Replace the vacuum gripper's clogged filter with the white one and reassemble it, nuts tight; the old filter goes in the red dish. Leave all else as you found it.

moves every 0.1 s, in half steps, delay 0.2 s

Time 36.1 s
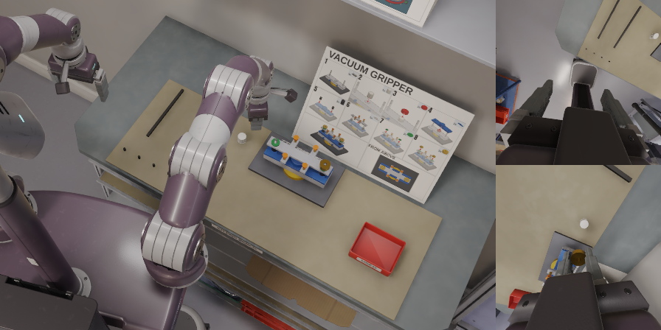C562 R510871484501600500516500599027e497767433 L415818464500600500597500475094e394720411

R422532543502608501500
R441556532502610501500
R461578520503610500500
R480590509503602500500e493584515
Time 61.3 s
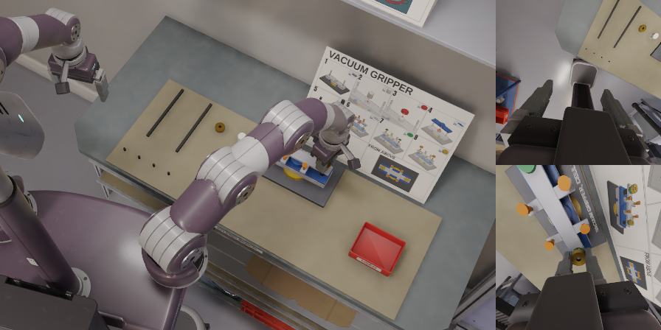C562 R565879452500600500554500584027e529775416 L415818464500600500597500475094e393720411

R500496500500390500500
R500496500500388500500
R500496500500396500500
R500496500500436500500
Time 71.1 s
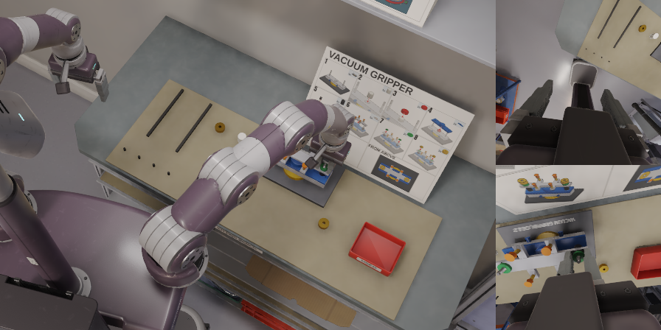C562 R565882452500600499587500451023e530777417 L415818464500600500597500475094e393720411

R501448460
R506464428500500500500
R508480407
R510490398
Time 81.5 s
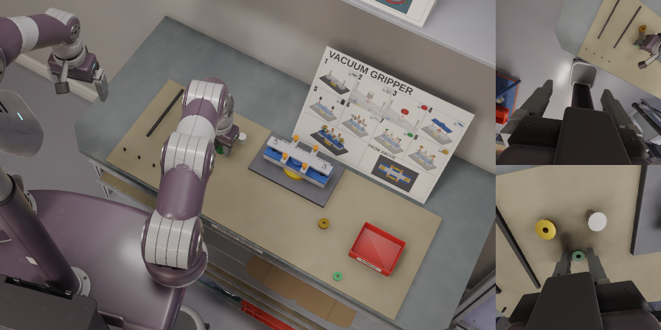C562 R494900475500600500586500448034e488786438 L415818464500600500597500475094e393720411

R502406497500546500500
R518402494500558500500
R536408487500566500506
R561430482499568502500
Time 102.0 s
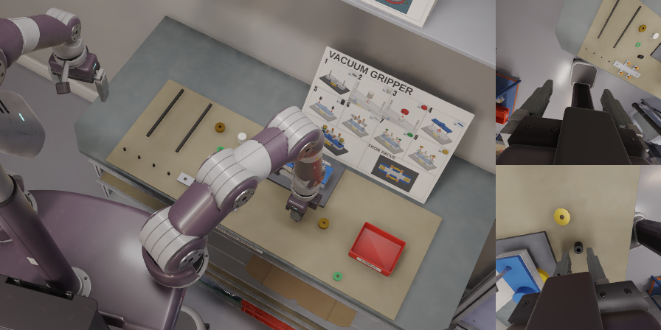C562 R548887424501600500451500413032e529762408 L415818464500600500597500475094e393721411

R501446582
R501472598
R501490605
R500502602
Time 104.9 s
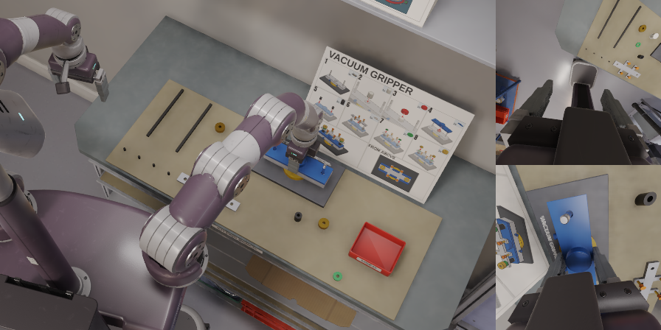C562 R548892461500600500451500413054e522782425 L415818464500600500597500475094e393721411

R498432499
R497418498
R496418492
R494438462
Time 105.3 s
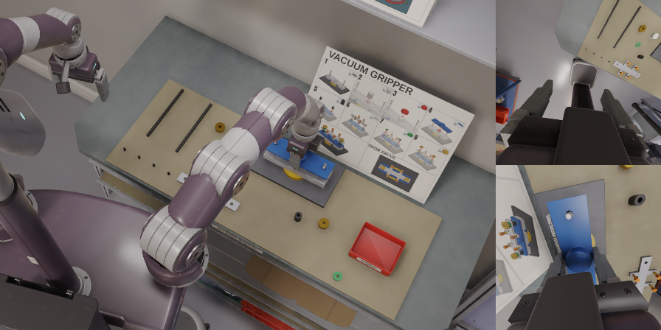C562 R548881461500600500451500413054e521772423 L415818464500600500597500475094e393721411

R490462429
R488480409
R487490398
R487494395
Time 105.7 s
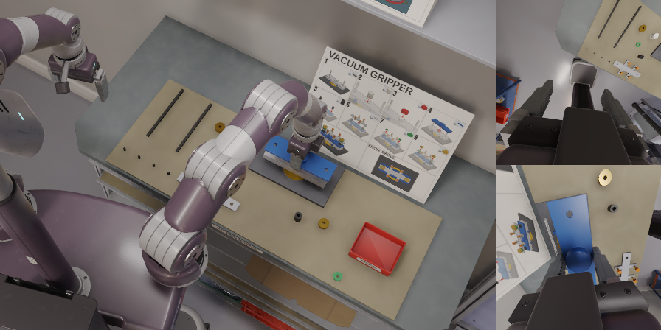C562 R547872445500600501451501413054e521758416 L415818464500600500597500475094e393721411

R485496396
R484498398
R486500399
R487514400
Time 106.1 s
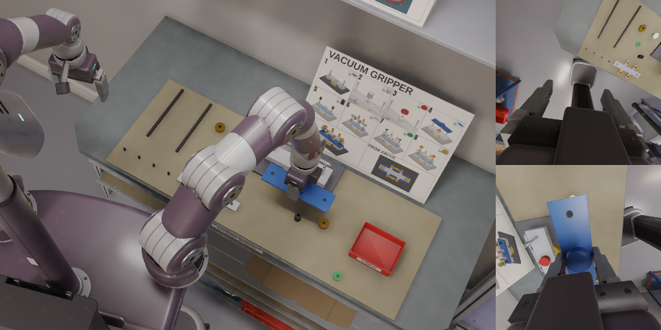C562 R545872425500600501451501413054e523751406 L415818464500600500597500475094e393721411

R488534409500502500500
R491560431
R490582454
R493590477
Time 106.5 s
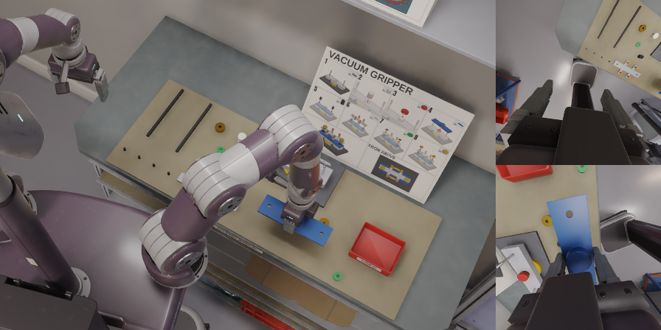C562 R543880407500600501450501413054e530755398 L415818464500600500597500475094e393721411

R496586492
R497570498
R495554496
R495532496
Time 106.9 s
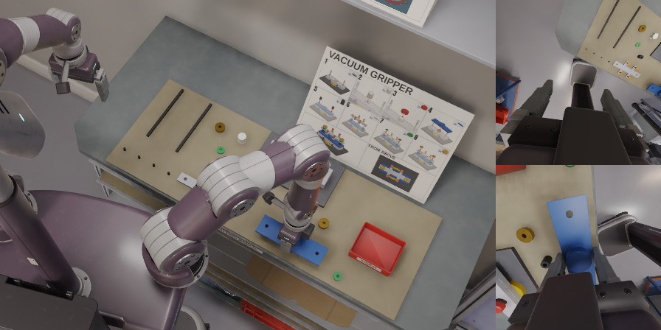C562 R543899404500600500450500413054e536772399 L416818464500600500597500475094e393721411

R497516498
hold
hold
hold
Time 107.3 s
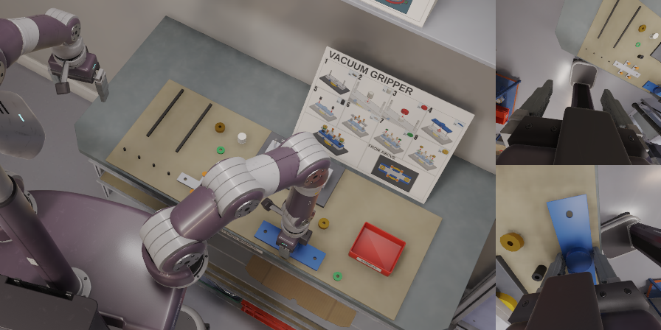C562 R542904404500600500450500413054e537777400 L415818464500600500597500475094e393721411

hold
R497500500500500500511
hold
hold
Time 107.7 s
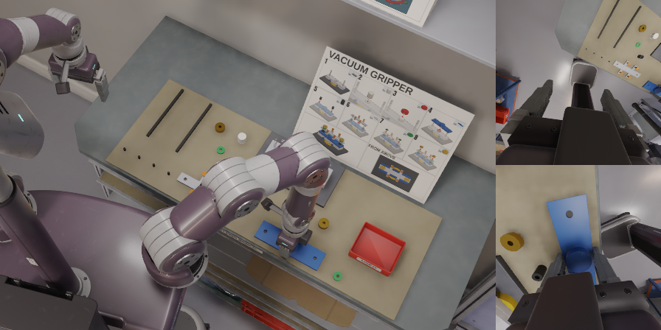C562 R542904404500600500450500413058e537777400 L415818464500600500597500475094e393721411

hold
R497482498
R498452499
R500424500
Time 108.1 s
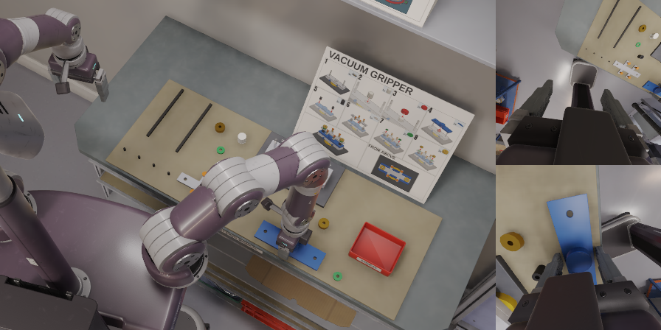C562 R542901404500600500450500413065e537776400 L416818464500600500597500475094e393721411

R497406500e467414481 Le500498500
R500400513e454414484
R502404532e457422499 Le502502501
R505424558499500502478
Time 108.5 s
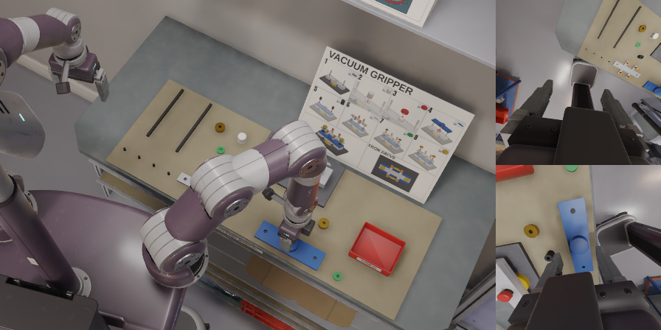C562 R543881406501600501450501413065e530758397 L415818464500600500597500475094e393721411

R508452583
R511476598
R512490604500498500500
R509496604
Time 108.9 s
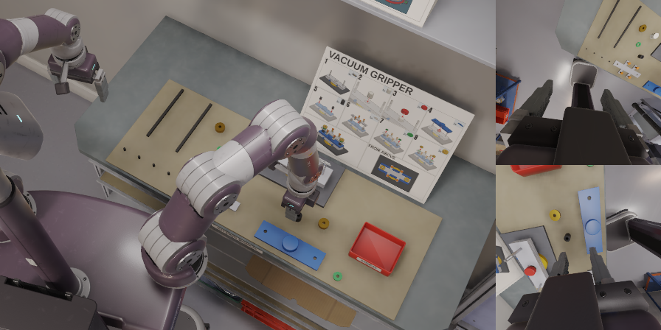C562 R544872422500600500450500413043e523751403 L415818464500600500597500475094e393721411

R509498604
R509500604
R508502603
R507510590
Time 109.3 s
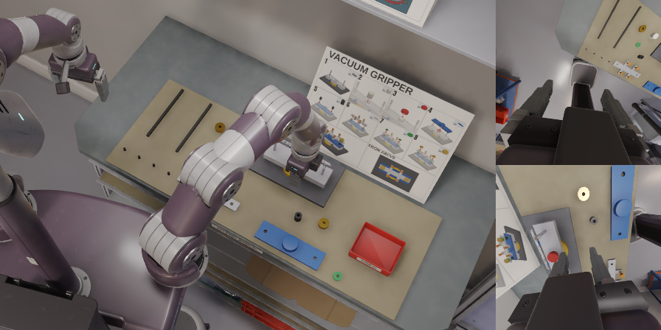C562 R547872448500600499451499413043e520759414 L415818464500600500597500475094e393721411

R505518568
R503518541
R500508516
R499500502
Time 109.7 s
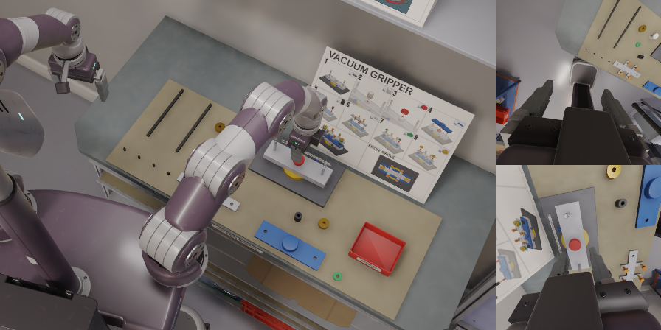C562 R548875461500600499451499413043e519769422 L415818464500600500597500475094e393721411

hold
hold
hold
hold
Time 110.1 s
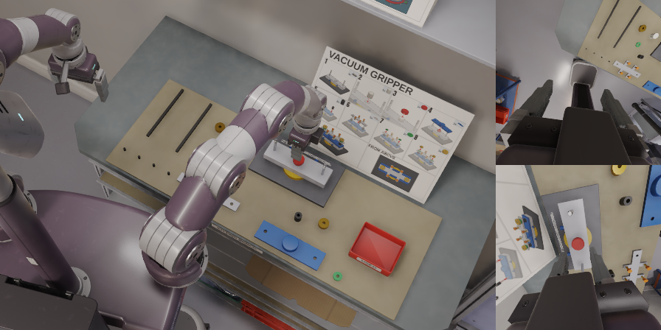C562 R548876461500600500451500413043e519769422 L415818464500600500597500475094e393721411

hold
R498524499
R498550499
R498556499
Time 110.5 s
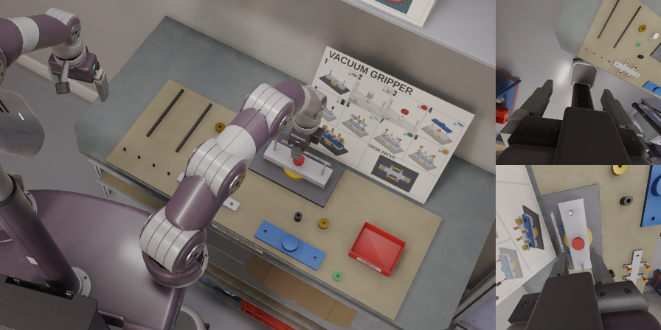C562 R548880461500600500451500413043e520771422 L415818464500600500597500475094e393721411

R498550499
R497534498
R497516498
R498504499
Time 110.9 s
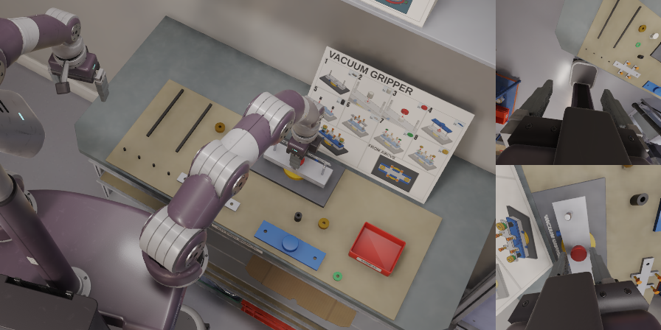C562 R548890461500600500451500413043e521780424 L415818464500600500597500475094e393721411

hold
hold
R498498499500500500484
hold
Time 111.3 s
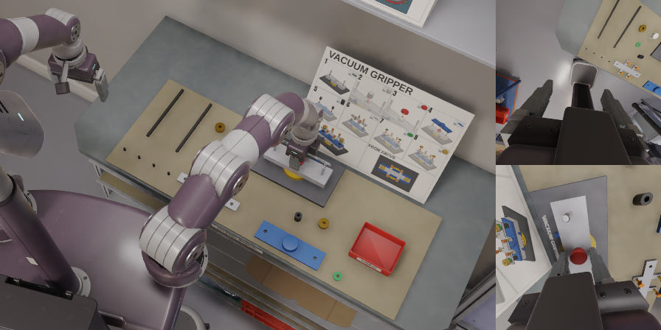C562 R548890461500600500451500413043e521781424 L415818464500600500597500475094e393721411

hold
hold
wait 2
R497482498
R497462498
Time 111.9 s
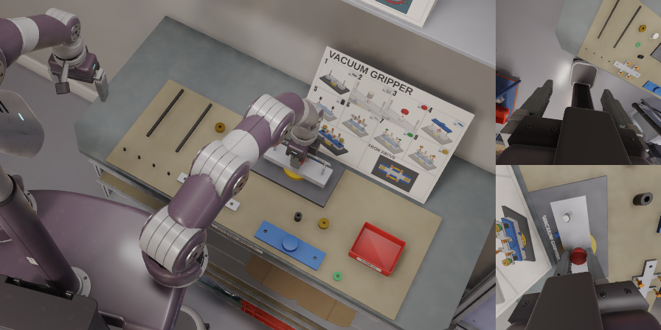C562 R548890461500600500451500413031e521781424 L415818464500600500597500475094e393721411

R490440490
R482426478
R464432459
R448450441
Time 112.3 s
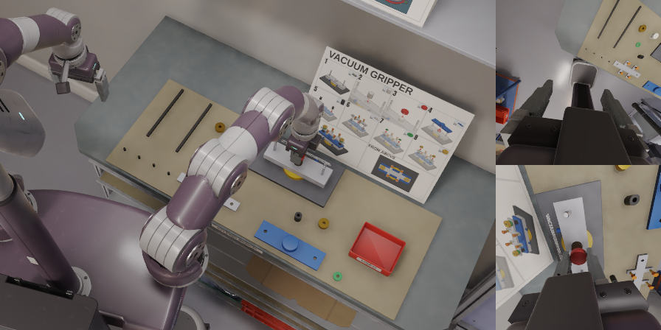C562 R546876458501600501451501413031e519769421 L415818464500600500597500475094e393721411

R438472430
R436494426
R438518427
R444540435
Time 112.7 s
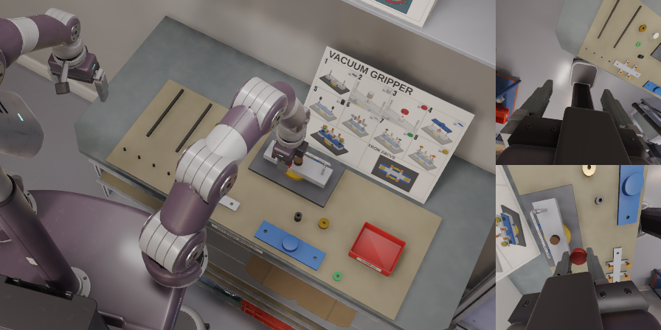C562 R535872445501600501451501413031e514755416 L415818464500600500597500475094e393721411

R458564454
R472582470
R488586486
R497580495
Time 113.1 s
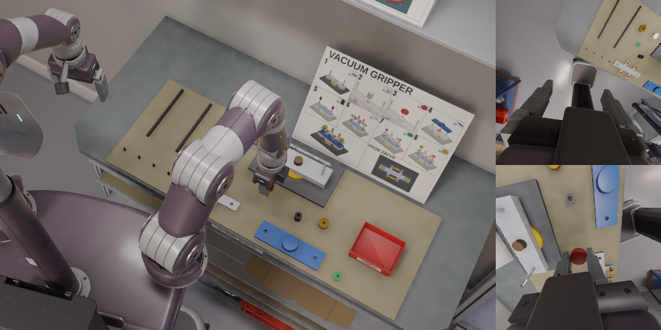C562 R525886435500600499451499413031e514762418 L415818464500600500597500475094e393721411

R498566496
R498552496
R497532498
R498516499
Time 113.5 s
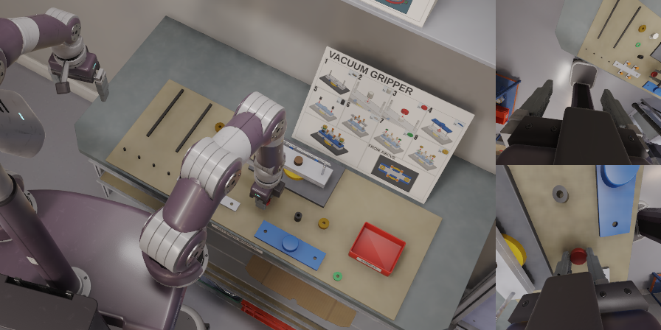C562 R525902434500600499451499413031e516777421 L415818464500600500597500475094e393721411

hold
hold
hold
R500500500500500500512
